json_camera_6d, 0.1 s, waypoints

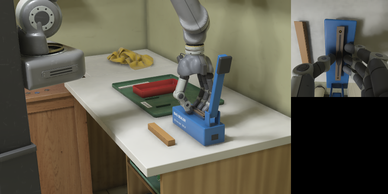R 160 29 1474, 3 95 32, 92 -15 36, 18, tips 0 -22 176, 30 20 178, 0 20 178, -30 21 178. Camera 590, -3 -95 -32
{"arm": {"position": [0.160, 0.029, 1.474], "rotation": [-0.389, -0.281, 0.877, 0.921, -0.152, 0.359], "gripper": 0.018, "thumb": [0.000, -0.022, 0.176], "index": [0.030, 0.020, 0.178], "middle": [0.000, 0.020, 0.178], "ring": [-0.030, 0.021, 0.178]}}

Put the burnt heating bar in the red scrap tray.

{"arm": {"position": [0.160, 0.028, 1.474], "rotation": [-0.382, -0.287, 0.878, 0.923, -0.153, 0.352], "gripper": 0.009, "thumb": [0.000, -0.018, 0.176], "index": [0.030, 0.015, 0.178], "middle": [0.000, 0.015, 0.178], "ring": [-0.030, 0.018, 0.178]}}
